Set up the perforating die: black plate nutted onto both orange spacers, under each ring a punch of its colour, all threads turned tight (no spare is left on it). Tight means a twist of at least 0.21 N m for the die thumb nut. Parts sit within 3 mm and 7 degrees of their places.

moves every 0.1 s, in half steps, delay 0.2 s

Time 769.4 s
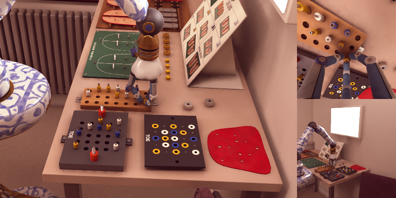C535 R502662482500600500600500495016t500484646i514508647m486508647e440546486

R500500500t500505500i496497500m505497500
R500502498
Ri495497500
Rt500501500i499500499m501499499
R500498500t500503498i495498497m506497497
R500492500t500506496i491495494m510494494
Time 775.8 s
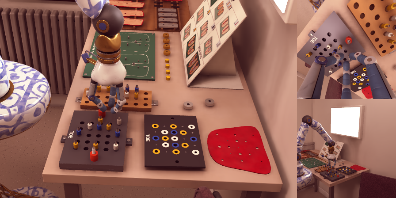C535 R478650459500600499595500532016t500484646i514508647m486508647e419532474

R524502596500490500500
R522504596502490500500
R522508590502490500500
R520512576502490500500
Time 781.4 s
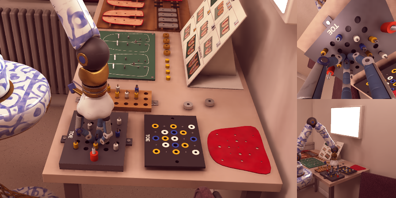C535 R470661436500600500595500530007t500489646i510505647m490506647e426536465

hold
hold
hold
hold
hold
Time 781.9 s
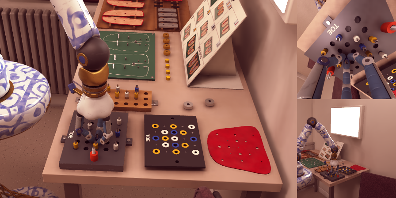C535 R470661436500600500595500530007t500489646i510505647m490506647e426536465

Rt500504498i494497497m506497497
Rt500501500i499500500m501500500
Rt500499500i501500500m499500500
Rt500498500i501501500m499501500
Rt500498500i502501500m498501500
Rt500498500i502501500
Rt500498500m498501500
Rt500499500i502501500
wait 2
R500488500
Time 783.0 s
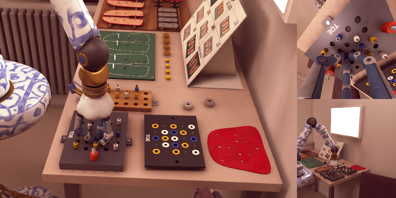C535 R470661436500600500595500530015t500485646i514507647m487508647e426536464

R500462500
R502448514500504500500
R505458542500512500500t500499500
R513474567500520500500
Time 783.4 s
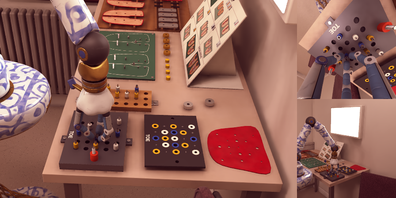C535 R470656436500600500596500529016t500485646i514508647m486508647e424535465

R517486583500524500500
R516492591500524502500
R516494593502524502500
R516496593502524500500
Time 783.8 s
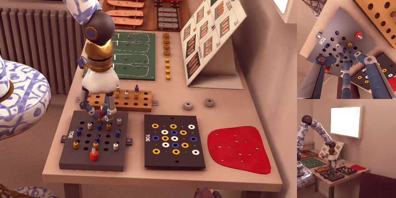C535 R473651451500600499599500515016t500484646i514508647m486508647e418532471

R516500591500524500500
R516502591500524500500
R516504593502526500500
R515508585502524500500
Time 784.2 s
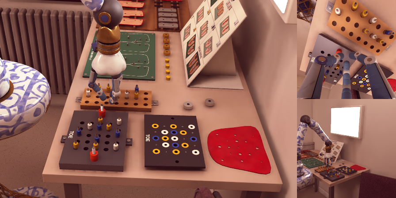C535 R477651471500600499600500497016t500484646i514508647m486508647e418532478

R513512573502522500500
R509522551502518500500
R503534524
R501540506
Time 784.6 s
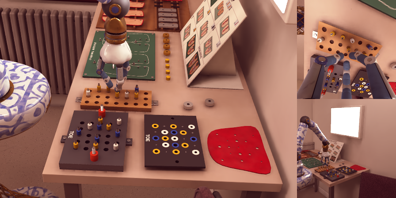C535 R480653488500600500598500480016t500484646i515508647m486508647e420534485

R500532500
R500522498
R500512498
R500508500
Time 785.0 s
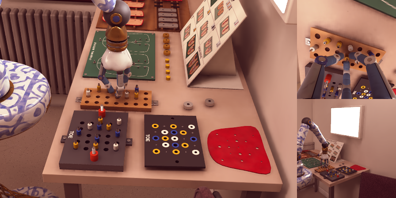C535 R480660490500600500597500478016t500484646i515508647m486508647e425537488

hold
R500500500
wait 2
R500500500t500502500i497499499m503498499
R500502500t500505500i494498499m505497499
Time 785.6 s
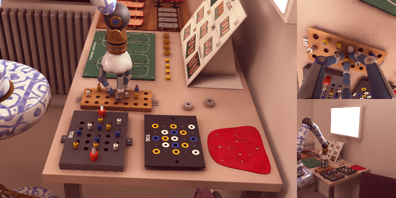C535 R480662490500600500598500478016t500484646i515508647m486508647e427538488

hold
Rt500505500i496498500m504497500
R500498500t500501499i498499499m502499499
R500492500t500504497i494496496m506496496
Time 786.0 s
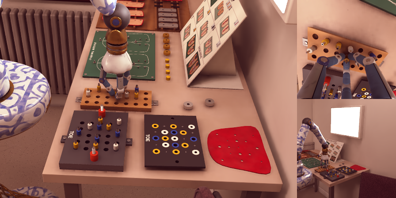C535 R480662490500600500598500478010t500487647i511507647m489506647e427538488

R500462500t500507496i490494493m511494493
R497436494t500508496i489494493m511494493
R485440476500502500500
R472462455500504500500m510495494
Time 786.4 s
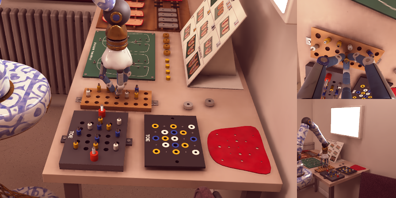C535 R480657490500600500598500478008t500488646i510506646m490505646e425536487

R460480439498504500500
R455488431498506500500
R452494428
R452498426500504502500
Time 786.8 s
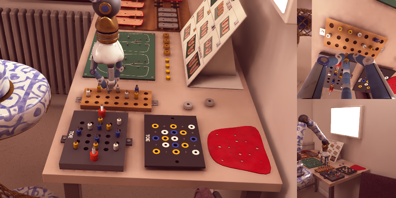C535 R473649480500600500597500475007t500488646i510506646m490505646e415531481

R450502428500506502500
R453506431498506500500
R460512439498504500500
R468516452498504502500
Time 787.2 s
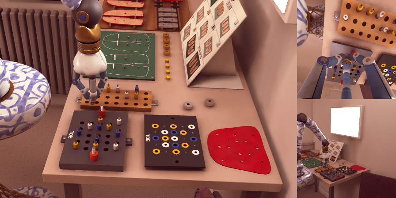C535 R463649464500600501596500472007t500488646i510506646m490505646e407528475

R482524472
R495530491
R500526500500500500500
R500518502
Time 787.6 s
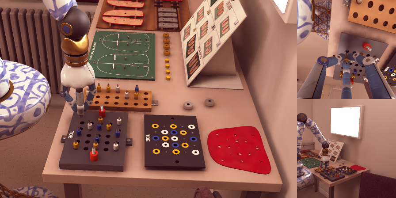C535 R457653455500600500595500469007t500488646i510506646m490505646e407528473

R500510500
R502506500
hold
hold
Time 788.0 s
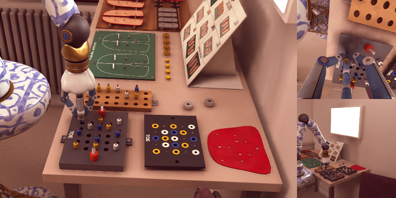C535 R457657456500600500595500469007t500488646i510506646m490505646e411529473

hold
R500502500
R502504500
R504506501
R502508502
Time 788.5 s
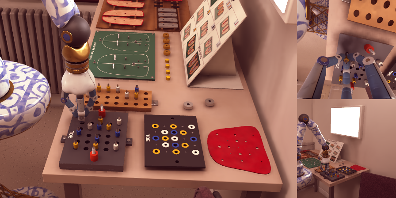C535 R457658456500600500595500469007t500488646i510506646m490505646e412530473

R500510500
R500512500
R502512500
R502510500
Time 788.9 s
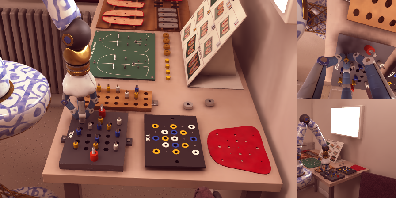C535 R458660456500600500595500469007t500488646i510506646m490505646e414530473

R500506500
hold
hold
Rt500508496i491495495
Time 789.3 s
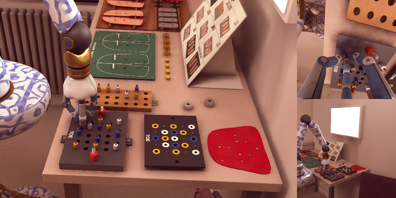C535 R458662456500600500595500469007t500488646i510506646m490505646e416531473

hold
Rt500504498i495497497m505497497
Rt500499500i499500500m500499500
Ri501500500m499500500
R500502500t500498500i501501500m499501500
Rt500498500i502501500m499501500
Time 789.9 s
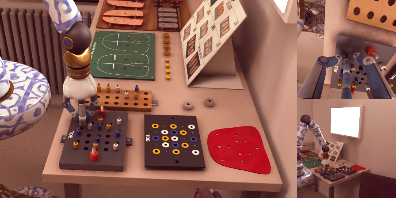C535 R458662456500600500595500469008t500488646i511506646m490506646e416531473

R500500500
Rm499501500
hold
R500486500
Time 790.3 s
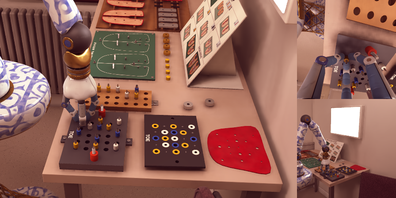C535 R458662456500600500595500469012t500485646i512507646m488506646e416531473

R500460500
R502448514m499501500
R505456542i501501500
R510472565t500499500
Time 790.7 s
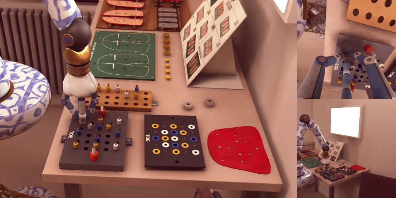C535 R458658456500600500595500469014t500485646i513507646m488507646e412530473

R514484581
R515492587m499500500
R515496589
R515500589
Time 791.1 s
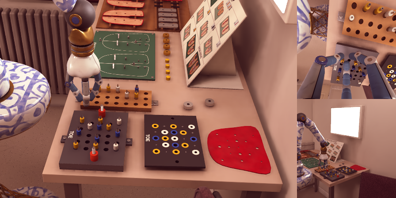C535 R460651468500600500595500469015t500484646i514508646m487508646e406528475

R515502589
R512508581e517508536
R511514567
R508524547
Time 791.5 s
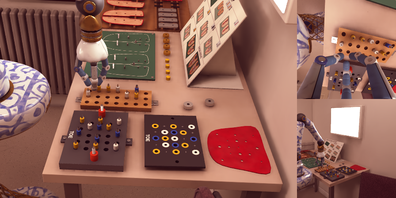C535 R464651487500600499595500469016t500484646i514508646m486508646e408529481

R505536520
R501538504
R500532498
R500520498
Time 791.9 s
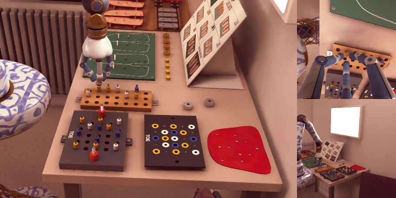C535 R465656498500600500595500469016t500484646i514508646m486508646e413531487

R498512498
R500506500
hold
hold
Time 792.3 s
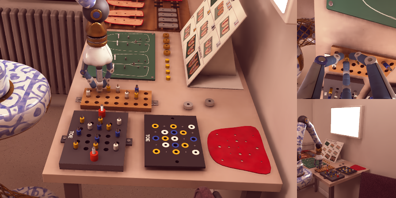C535 R465661498500600500595500469016t500484646i514508646m486508646e417533489

hold
R500502502t500502500i498499500m502499500
Rt500504500i496498500m504498500
hold
Rt500504500i496498500m504498500
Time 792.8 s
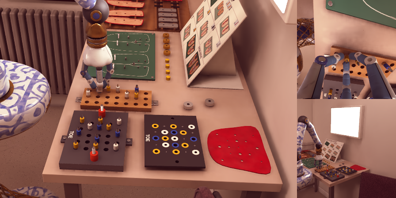C535 R465662498500600500595500469015t500485646i513508646m487507646e417533489

R500498500t500504500i500499500m500501500
R500494500t500502499i496498498m504498498
R500482500t500505497i492495495m508496495
R500468500t500507495i488493493m511493493
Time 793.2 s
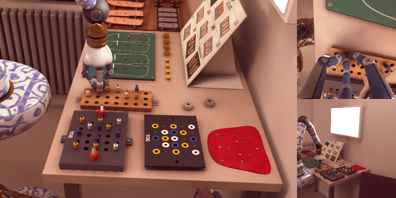C535 R465662498500600500595500469010t500488647i511507647m488507647e417533489

R500456500
R499452494
R500456470500510500500t500507497i490495494m510495495
R499466442500518500500
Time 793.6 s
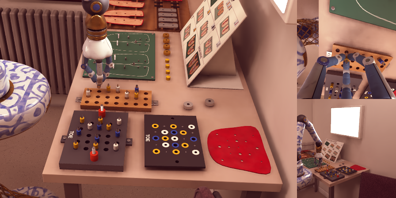C535 R465654498500600500595500469007t500488646i510506646m490506646e413531487

R498478420498522500500
R498488409498524500500
R500492405500524502500
R500496405500524502500
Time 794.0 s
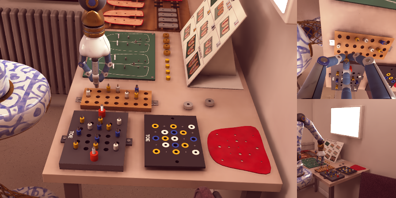C535 R465648485501600500590499457007t500488646i510506646m490506646e407529481

R498500405498524500500
R498502405498524500500
R498504405498524500500
R500508407498524500500
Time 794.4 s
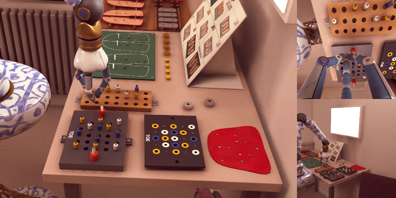C535 R465647464500600501581500442007t500489646i510506646m490506646e406528476

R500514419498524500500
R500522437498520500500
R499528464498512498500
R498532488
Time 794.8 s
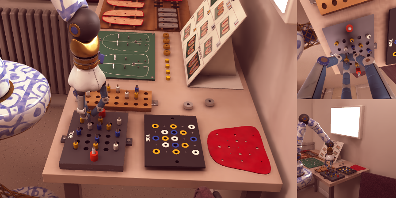C535 R464650446500600501570501428007t500489646i510506646m490506646e412530473

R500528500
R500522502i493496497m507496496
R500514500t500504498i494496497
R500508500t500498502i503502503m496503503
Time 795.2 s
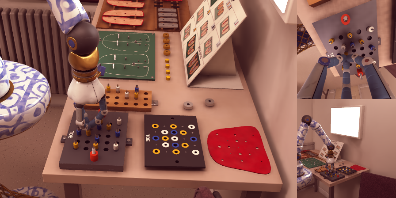C535 R464656443500600500567500426000t500492644i506504644m494504644e418532472

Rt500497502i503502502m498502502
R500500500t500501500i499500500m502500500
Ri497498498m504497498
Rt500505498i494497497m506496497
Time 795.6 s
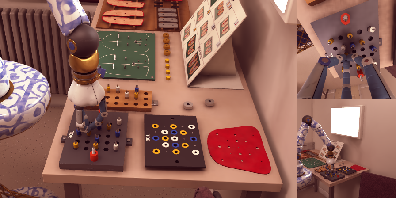C535 R464657443500600500567500426002t500490646i507504645m492505645e420532472

Rt500503499i496497498m504497498
Ri496498498
Rt500502499i498499499m502498499
Rt500501500i499500500m501500500
Rt500499500i501501500m499500500
Rt500498500i502501500m499501500
Ri502501500m498501500
Rt500497500i503502500m497502500
Rm497502500
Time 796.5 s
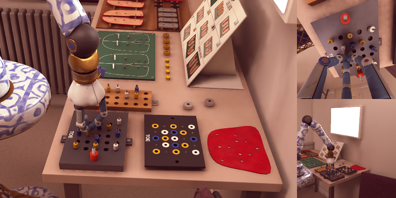C535 R464657443500600500567500426002t500490646i507504645m493504645e419532472

Rt500497500i503502500m497502500
Rt500497500i504502501m497502501
Rm497502501
R500492500t500498501i503501502
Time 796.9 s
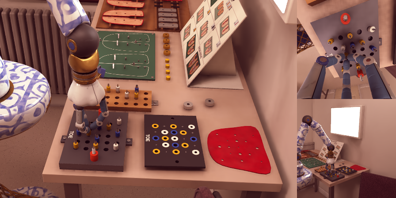C535 R464657443500600500567500426009t500487646i510506645m489506645e419532472

R500466500m498501501
R499450510500496500500i502501501
R493458541500486500500
R491474572500478500500
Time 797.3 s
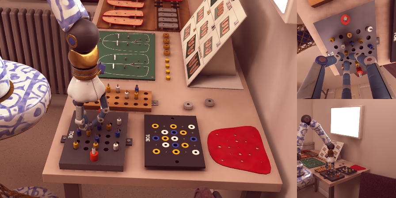C535 R464652443501600500567499426015t500484647i513508647m487508646e417531472

R487488590500472502500
R486496599500470502500
R487500601500472500500
R485504603502472500500
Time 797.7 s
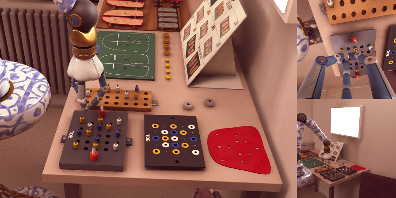C535 R462647459500600499579499439016t500484647i514508647m487508646e406528474

R485510601502470502500
R488514596502470502500
R490524580502474500500
R491532558502478500500
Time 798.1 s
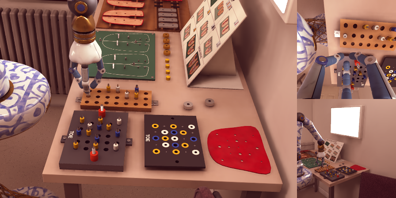C535 R459649480500600499590500457016t500484647i514508647m487508646e402527477

R496540529
R499542508502496500500
R500536500
R500524498
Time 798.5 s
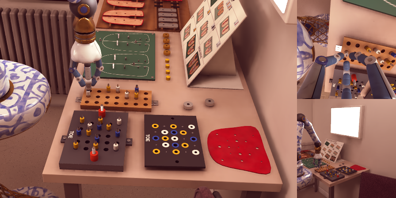C535 R458656491500600499595500469016t500484647i514508647m487508646e407529482

R500514498
R500508500
hold
hold
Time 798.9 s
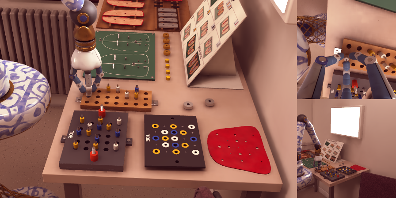C535 R458661491500600500595500469016t500484647i514508647m487508646e412531484

hold
R500502498t500504500i497498500m503498500
R500504498t500505500i496498500m504498500
Rt500505500i496498500m504497500
Rt500506500i495497500m504497500
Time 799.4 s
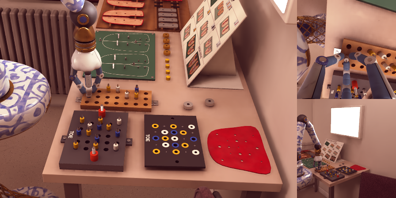C535 R458662491500600500595500469013t500486647i513507647m487507647e413531484

R500498500t500502499i498499499m502498499
R500494500t500505497i493496496m507496496
R500482500t500508495i489494493m511494493
R500468500t500509495i489493493m511494493
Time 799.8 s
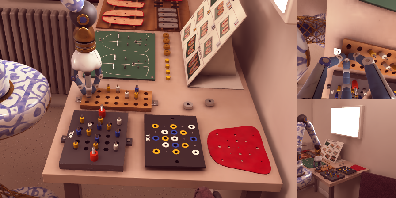C535 R458662491500600500595500469009t500488648i511507647m489506648e413531484

R500458500
R499452496i490494494
R502454471
R507462445
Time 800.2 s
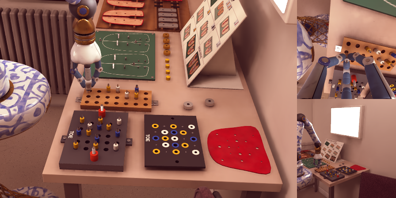C535 R458654491501600500595500469007t500489646i510506646m490506646e408529482

R510474422
R511484412
R510490408
R512494406
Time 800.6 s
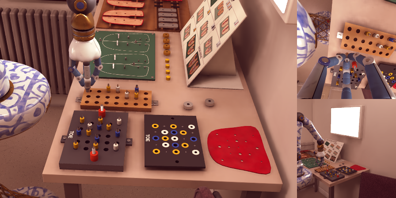C535 R459647478500600501595500469007t500489646i511506647m490506646e401527476

R512498404
R512502404
R510506406
R511508410
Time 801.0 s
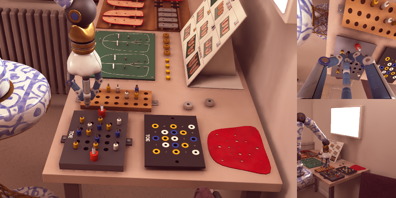C535 R462646457500600501595500469007t500489646i511506647m490506646e403527473

R510514420
R508522436
R504530465i488494493
R503534490
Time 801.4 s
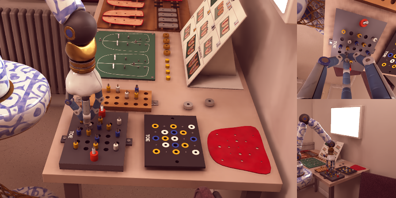C535 R463648439500600501595500469007t500489646i511506647m490506646e411529470

R500530500e527510505
R500522500
R500512500
R500506500
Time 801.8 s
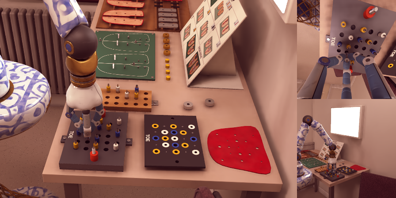C535 R464655436500600500595500469007t500489646i511506646m490506646e419532469

hold
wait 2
R498502500
R498508500
R498510500
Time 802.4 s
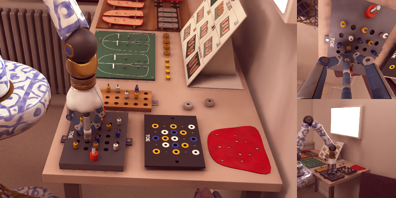C535 R464656436500600500595500469007t500489646i511506646m490506646e421533469

R500512500
R500512498
R500510498m510496494
R500510500
